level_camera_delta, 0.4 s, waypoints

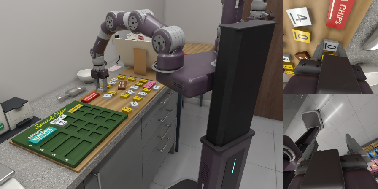R 607 270 1216, 0 100 0, 85 0 53, 94. L -257 550 1214, 1 100 0, -92 1 40, 45. Base. Camera 1493, -1 44 90, 100 2 0

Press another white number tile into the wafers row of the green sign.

R500500500 L497464492500500500490
